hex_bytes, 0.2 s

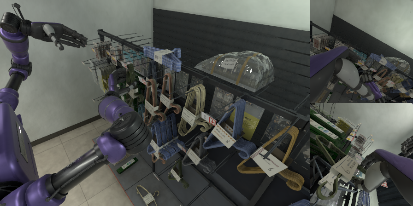R -178 591 1138, 71 -3 71, -70 -15 70, 66, tips 28 44 217, 37 137 219, 7 136 219, -22 135 212, -48 134 191. L -518 305 1101, 81 48 -33, -37 -2 -93, 168, tips 26 19 216, 37 -182 218, 7 -183 219, -22 -184 213, -49 -181 180. Camera 2247, 0 57 82, 100 0 0

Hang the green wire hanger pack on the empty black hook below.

7D482D6887F37FF7FEB1D7F18057F58008008008097F37FF800800800800800800800800800800800800000800800800800800800800800800800800800800800800
